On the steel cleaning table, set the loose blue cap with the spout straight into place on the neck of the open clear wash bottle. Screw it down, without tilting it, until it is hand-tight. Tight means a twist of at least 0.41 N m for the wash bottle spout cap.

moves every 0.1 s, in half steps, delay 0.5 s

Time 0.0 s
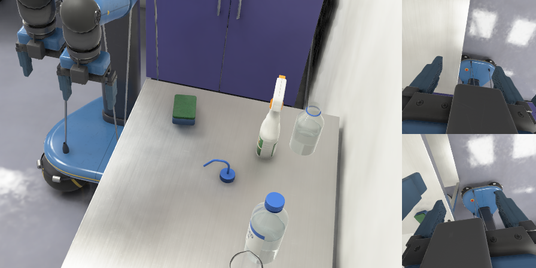C546 R423709486500600500402500521094e400666561 L450708467500600500402500521094e466674541

hold
R504500499494496500500 L515500499496490501500
R511500494486492503500 L537504497490474502493
R522502490476486504500 L563508496490458502500
R530502489468482505500 L584510497495444504496
R531504487465480504500 L594512500499436504500
R532502484465480502500 L594512500503436501496
R532502484464480500500 L594512500506438500500
R531502487463478498500 L591512499509436501496
R531500487463478498500 L591512499509436501500
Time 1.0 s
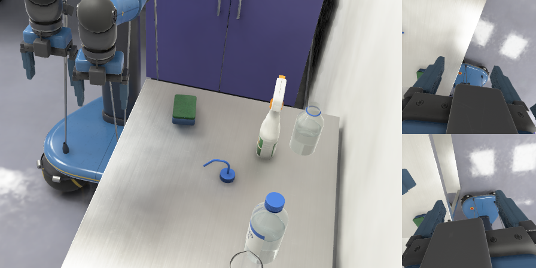C546 R426709485498599486401500513094e401671564 L459709466499600494400499497083e470678543

R533500486464480496500 L591510499504436501496
R536500487464480496500 L593510498500436500500
R535498490464480494500 L593512498499438498496
R536498489465480491500 L593510498499438498500
R536498489464480490500 L591510499500436500496
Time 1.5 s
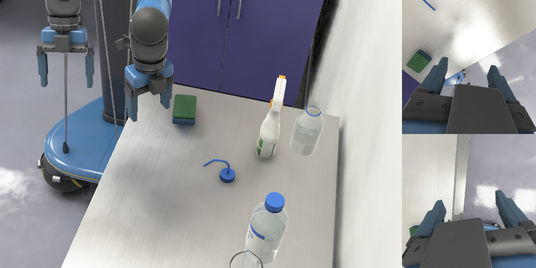C546 R436710480504587451400500491094e403686578 L488713466500600500424500435075e485678542

R535498490466478489500 L591512499500436500500
R533498490466478489500 L590510497499438498497
R531496491470482488500 L582508498499444498500
R526498495475486490500 L568508499497454499500
R516498498485490493500 L542504500497472499500
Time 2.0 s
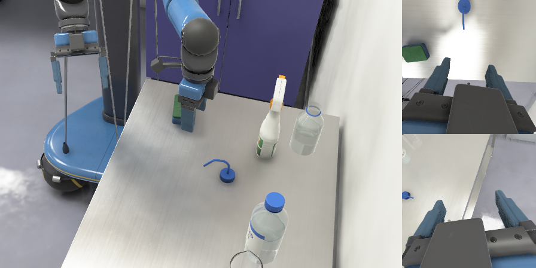C546 R445709477519568429403500474094e401693586 L512716465500600500470500404063e495675541

R506498500494496496500 L515500501500490500500
L500498500500498500500
hold
hold
L500500500
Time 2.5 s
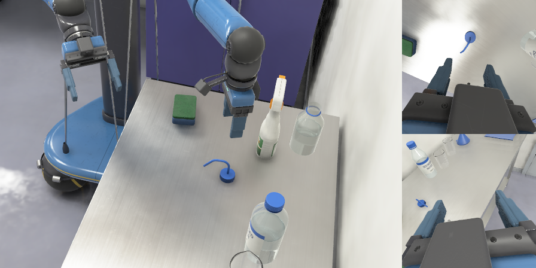C546 R454709474538543418410500457094e398699593 L534719464500600500523500403060e508668540

R501500502
R503500501
hold
hold
hold
R500504500 L500504500
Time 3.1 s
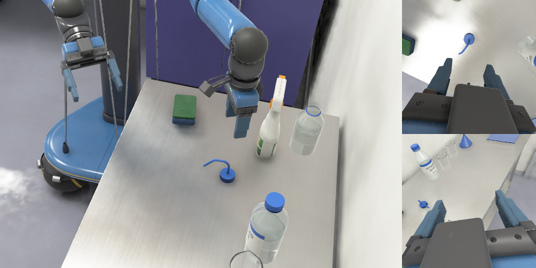C546 R454709474539542418410500457094e397699593 L534719464500600500524500403060e508667540

R501514502e500516500 L500514500e500516500
R501528502e500534500 L501528502e500534500
R500542500e498544501 L500542500e500544500
R499550498e498544501 L500550500e500544500
R498552501e499544503 L500552500e498544501
R498548501e499542503 L500548500e500542500
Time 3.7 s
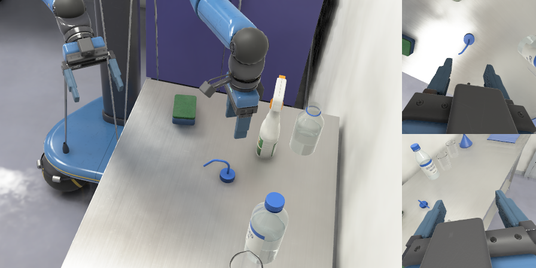C546 R454709474539542418410500457094e398699593 L534720464500600500524500403060e508667540

R500540500e500540500 L500540500e500540500
R501538502e500540500 L500538500e500540500
R501540502e500542500 L500538500e500542500
R500540500e500542500 L500538500e500544500
R500538500e500542500 L500538500e500544500
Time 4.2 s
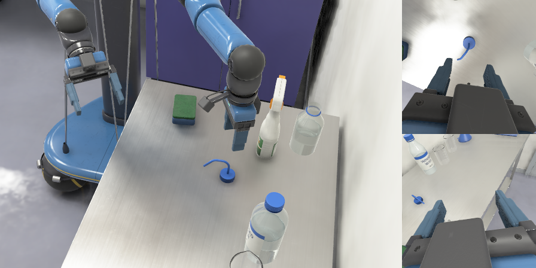C546 R454721474539543418410500457094e397710593 L534732464500600500524500403060e508678540

R500532500e500542500 L498534501e500542500
R500522500e500532500 L499522503e500532500
hold
hold
hold
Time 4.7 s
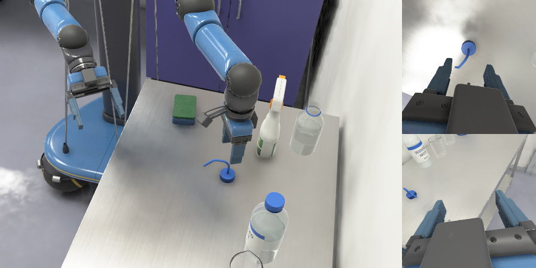C546 R454733474539543418410500457094e397722593 L534743464500600500524500403060e508690540

hold
L500500500
L500506500500500500497
L501526502
L501546504
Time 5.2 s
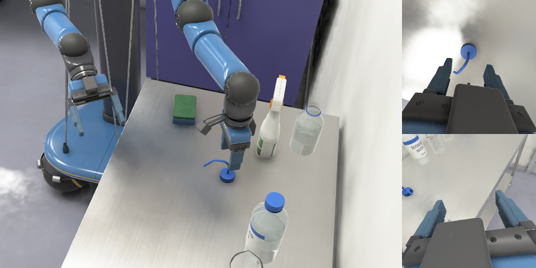C546 R454738474539542418410500457094e398728593 L534748464500600500524500403060e508696540

L503554501
L500554500
L500548500
L500542500
L500530500499500498500
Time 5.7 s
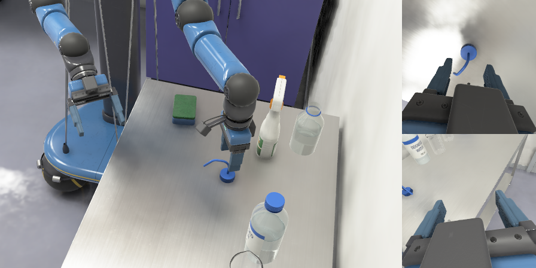C546 R454738474539543418410500457094e398728593 L534751465500600500524500403060e508696540

L500518500
L500508500
hold
L501500502500500500460
L501500502500500500460
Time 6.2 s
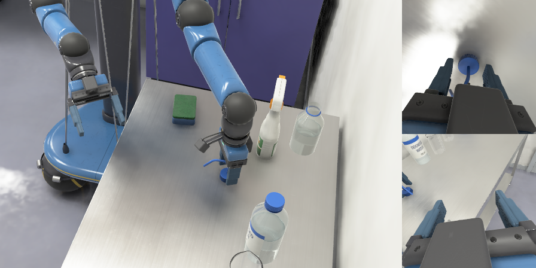C546 R454738474539543418410500457094e398728593 L535766465500600500524500403057e508695539

L500500500500500500460
hold
L500498500500500500460
hold
hold
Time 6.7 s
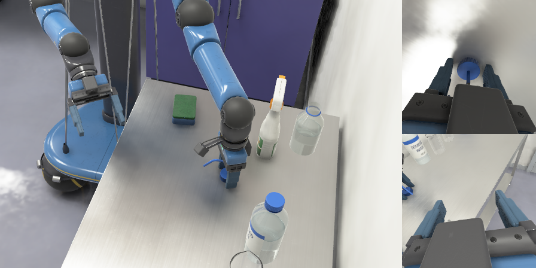C546 R454738474539543418410500457094e398728593 L535767465500600500524500403057e508695539

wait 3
L510474498500490500500
L526448497500480500500
L541428496500472500500
L551416494500464500500
L559412493500458500500
L565414498500454500500
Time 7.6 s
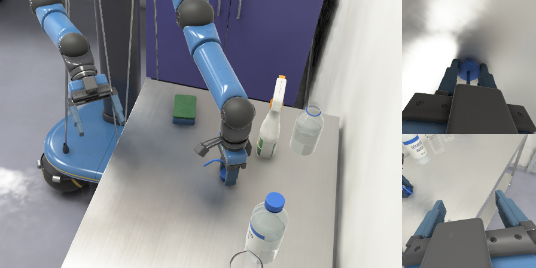C546 R454738474539543418410500457094e398728593 L535767465500600500524500403038e508695539

L570420500496450499500
L577426502492446496500
L583434510492442496500
L584442521490440497500
L581456535494438500500
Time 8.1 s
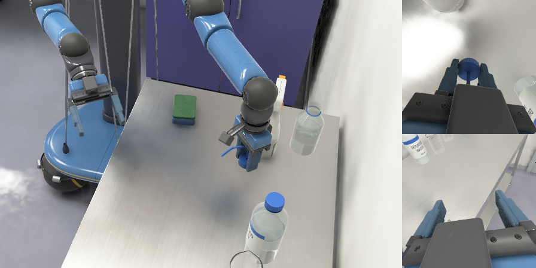C546 R454738474539542418410500457094e398728593 L546748463500600500551500414038e515684536

L575470549499438503500
L565482562506436506500
L552494573509436507500
L537496572506444506500
L527502569503450503500
